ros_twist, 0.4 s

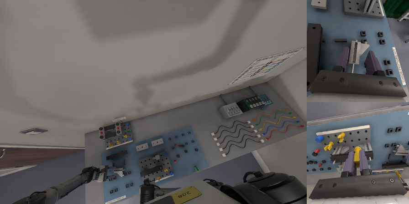R 35 68 188, 0 0 -100, -3 100 0, 12. L 170 317 76, -23 -79 -57, -97 23 8, 44. Base. Camera 218 -19 1011, 41 -13 -90, -30 -95 0

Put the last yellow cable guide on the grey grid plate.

right_twist: {linear: {x: -0.024, y: 0.009, z: -0.106}, angular: {x: 0.00, y: 0.00, z: -0.08}}
right_gripper: {position: 0.000}
left_twist: {linear: {x: 0.002, y: -0.001, z: -0.003}, angular: {x: 0.00, y: 0.00, z: 0.00}}
left_gripper: {position: 0.044}
cmd_vel: {linear: {x: 0.000, y: 0.000}, angular: {z: 0.000}}
